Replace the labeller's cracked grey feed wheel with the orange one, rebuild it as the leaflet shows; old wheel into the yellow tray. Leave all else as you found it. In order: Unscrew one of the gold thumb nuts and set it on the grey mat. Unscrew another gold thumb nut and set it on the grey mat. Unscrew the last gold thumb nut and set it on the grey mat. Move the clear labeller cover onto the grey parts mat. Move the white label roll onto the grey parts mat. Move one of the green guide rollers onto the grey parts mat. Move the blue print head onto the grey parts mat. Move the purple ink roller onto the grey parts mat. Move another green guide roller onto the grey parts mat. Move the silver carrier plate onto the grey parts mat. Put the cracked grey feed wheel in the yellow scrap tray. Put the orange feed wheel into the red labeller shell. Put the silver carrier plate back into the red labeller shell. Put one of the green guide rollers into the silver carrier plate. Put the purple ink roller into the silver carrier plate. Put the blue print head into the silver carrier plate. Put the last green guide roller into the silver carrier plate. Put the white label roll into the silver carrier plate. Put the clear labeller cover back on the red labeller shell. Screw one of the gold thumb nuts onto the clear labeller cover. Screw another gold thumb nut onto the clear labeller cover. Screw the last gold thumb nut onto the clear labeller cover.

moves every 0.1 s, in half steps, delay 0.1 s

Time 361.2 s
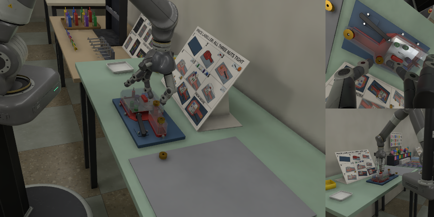C531 R505623480500600500413500549035t500470676i530622659m500528678r470625657e426497466

R500514500500450500500
R500508500
R500504500
hold
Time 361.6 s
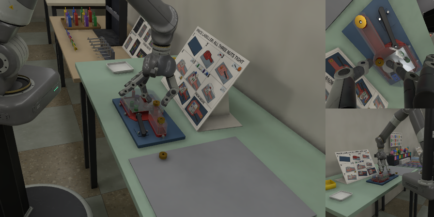C531 R506625480500600500404500528034t500470676i530622659m500528678r470625657e427498465

hold
Rt500502500i500502498m500499500
R501504502t500505500m500495500
Rt500505500
Rt500505500m500495500
Rt500505500m500495500
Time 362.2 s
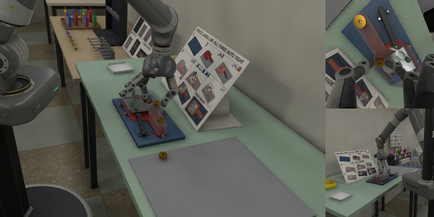C531 R506625480500600500404500529026t500474676i530621660m500523678r470625657e427498465

Rt500501500m500499500
Rt500503499i500502498m500495498r500498502
Rt500506497i500498501m500490496r500494505
Rt500508497i500494505m500487495r500492506
Ri500492506r500492506
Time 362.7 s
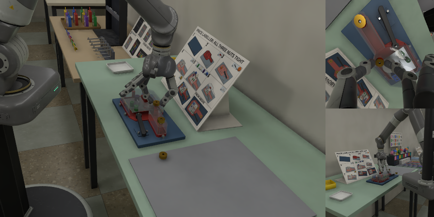C531 R506625480500600500404500529021t500476675i530618663m500521678r470622660e427498465

Rt500508498i500494504m500487496r500492506
Ri500495503r500492505
Ri500502498r500505496
Ri500503498r500506496
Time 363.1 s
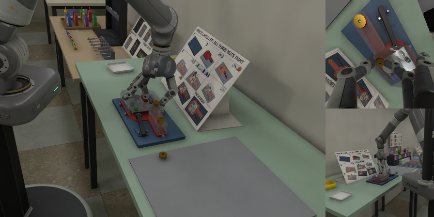C531 R506625480500600500404500529021t500477676i530605672m500521678r470611667e427498465

Ri500503498r500506496
Rr500505496
Rr500504496
Rr500505495
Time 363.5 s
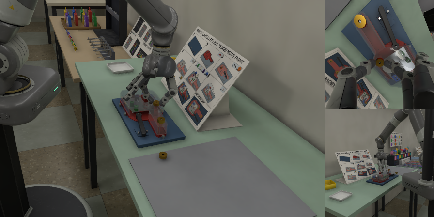C531 R506625480500600500404500529021t500477676i530605672m500521678r470621660e427498465

Ri500502498r500505496
hold
hold
hold
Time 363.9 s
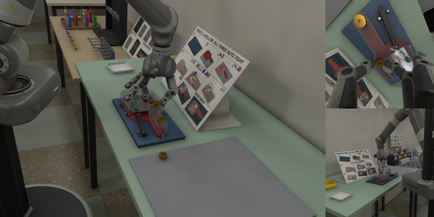C531 R506625480500600500404500529021t500477676i530601675m500521678r470626656e427498465

Ri500508495
Ri500508495r500500499
hold
Ri500507495
Ri500507495r500505496
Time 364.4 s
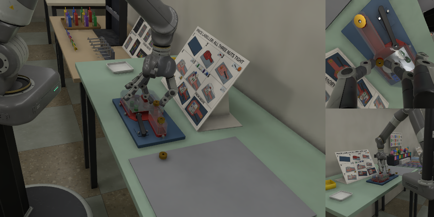C531 R506625480500600500404500529021t500477676i530606672m500521678r470622659e427498465

Ri500507495
Ri500507495r500505495
Ri500507495r500501499
Ri500507495
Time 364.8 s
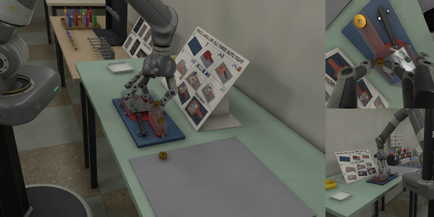C531 R506625480500600500404500529021t500477676i530609670m500521678r470627655e427498465

Ri500507495
Ri500507495
Ri500507494
Ri500507494
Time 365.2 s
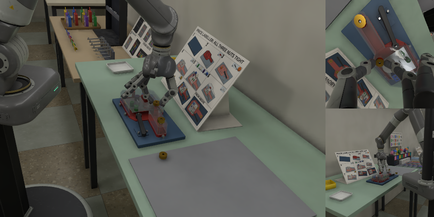C531 R506625480500600500404500529021t500477676i530617664m500521678r470626655e427498465

hold
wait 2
R499500498501544502500
R500500500501586502500
R498500501500598500500
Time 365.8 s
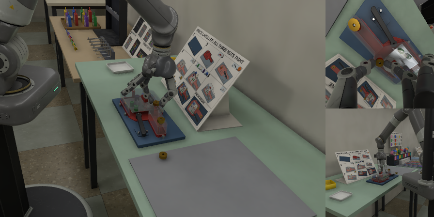C531 R506625480499600500419499558020t500477676i530618663m500521678r470626655e428498466

R498500501499598498500i500507494
R498500501500600500500
R500500500500602500500i500507494
R500500500500602500500i500504496
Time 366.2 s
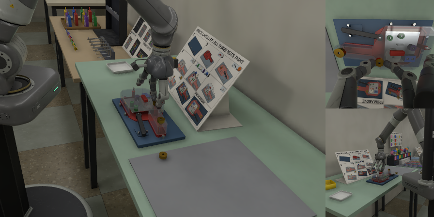C531 R506625480500600500483500599020t500477676i530624658m500520678r470626655e427498469

R498500501500602500500e498500523
R498500501500602500500
R499500503500602500500
R499500503500604500500
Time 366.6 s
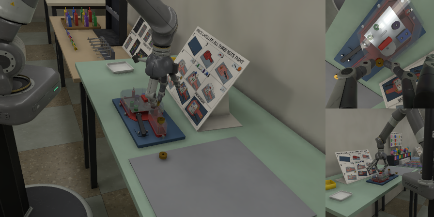C531 R506626480500600500559500581020t500477676i530623659m500520678r470626655e426498474

R498500501500604500500
R498500501500602500500
R498500501500602500500
R500500500500602500500e496506527
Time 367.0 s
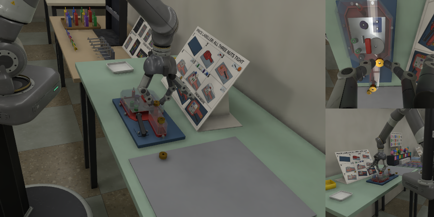C531 R506626480500600500599500513020t500477676i530622659m500520678r470626655e426498478

R500500500500602500500
R499500503500602500500
R501500502500604500500
R499500503500606500500i500505495
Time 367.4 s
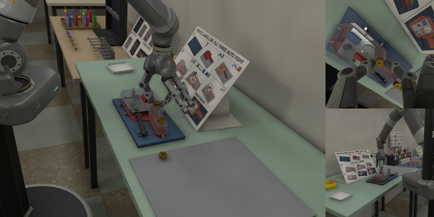C531 R506626480500600500578500437020t500477676i530622659m500520678r470626655e425500484

R500500500500606500500e494508535
R500500500500606500500
R500500500500608500500
R500500500500610500500
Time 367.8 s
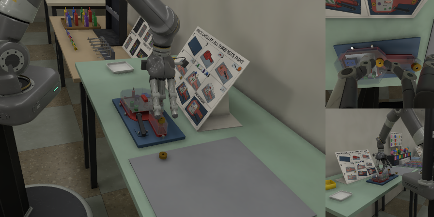C531 R506626480500600501505501400020t500477676i530623658m500520678r470626655e424502491

R500500500498612501500
R500500500498612501500
R500500500500612500500e495526558
R500500500500612500500
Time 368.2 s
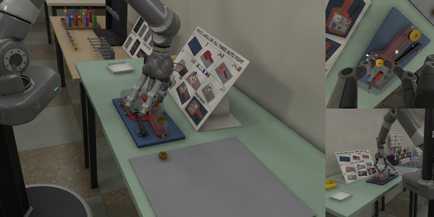C531 R506626480500600501426501433020t500477676i530623658m500520678r470626655e423507502

R500500500498604501500
R500500500498564501500
R500500500500520500500
hold
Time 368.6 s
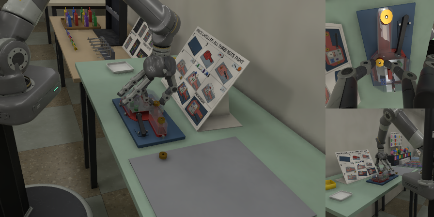C531 R506626480500600500403500477020t500477676i530623658m500521678r470626655e423512511

hold
Rt500505499i500501499m500492498
hold
hold
R500500500500508500500i500501499m500492497
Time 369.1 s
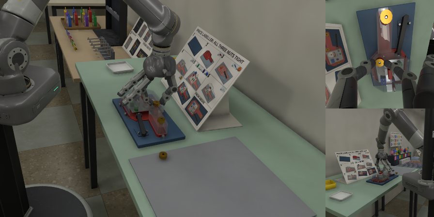C531 R506626480500600501403500477021t500477676i530622659m500521678r470626655e423511511

R500500500500540500500t500505498
R500500500500572500500
R500500500498586501500
R500500500498590501500
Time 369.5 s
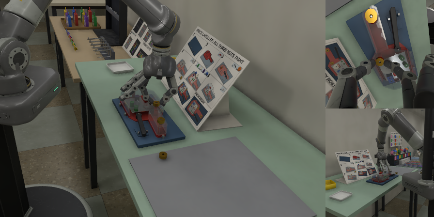C531 R506625480500600500403500523020t500477676i530621660m500520678r470626655e423518519

R500500500500590500500
R498502501500582500500
R499502498500550500500i500501499
R496502498500516500500t500503499m500495499
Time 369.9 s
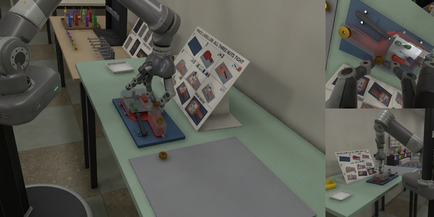C531 R506625480500600500431500572018t500477676i530621661m500518677r470626655e424527528

R496502498501502502500
R496502498i500501499m500496499
hold
Rt500503499i500501499m500497499
Rt500501500m500499500
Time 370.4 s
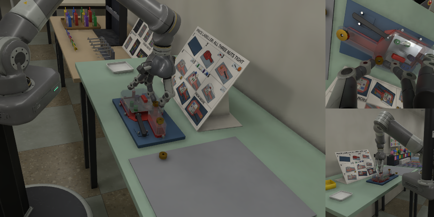C531 R506625480500600500432500573019t500476676i530618663m500518677r470626655e424527528

Rt500499500i500502499m500501500
Rt500498500m500502500
Rt500497500m500504500
Rt500496500m500505500
Rt500494499i500503498m500507500r500499501
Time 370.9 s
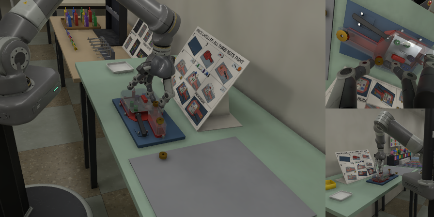C531 R506625480500600500432500573024t500473676i530619662m500521677r470626655e424527528

Ri500504497
Rt500498500i500504496m500504501
hold
Ri500502498
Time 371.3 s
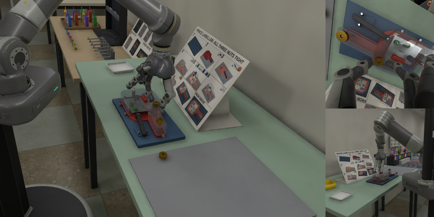C531 R506626480500600500431500573035t500469676i530622659m500527678r470625656e424527528

Rt500501500i500503497
Ri500503497
Ri500505496
Ri500503497
R500498500i500503497
R500488500i500505496
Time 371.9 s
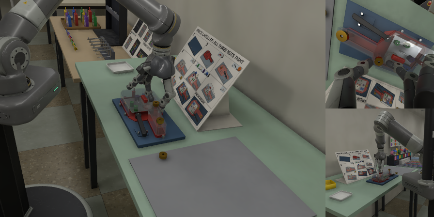C531 R506625480500600500431500573035t500469676i530620661m500528678r470625656e424527528

R499478498i500505496e492500503
R499474498e493504507
R500476500e495504508
R500486500e498502504
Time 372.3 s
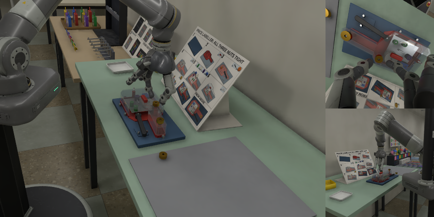C531 R506620480500600500431500573035t500469676i530624658m500528678r470625656e423527529

hold
R500500500
hold
R501498497500498500500
R502496492500482500500e505506504
